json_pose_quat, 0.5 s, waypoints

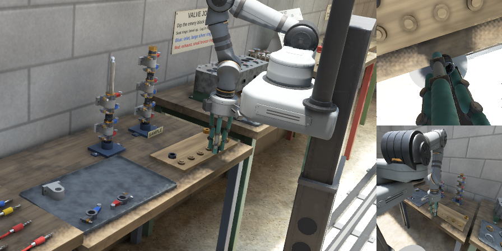R 286 -128 77, 1 0 -100, 22 -98 0, 32. Base. Camera -172 1478 812, 31 -87 -37, -92 -38 12
{"arm": {"position": [0.286, -0.128, 0.077], "rotation": [0.001, -0.994, -0.109, -0.006], "gripper": 0.032}, "base": [0.000, 0.000, 0.000]}

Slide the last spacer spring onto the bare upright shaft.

{"arm": {"position": [0.393, -0.088, 0.230], "rotation": [0.001, -0.951, -0.310, -0.005], "gripper": 0.031}}
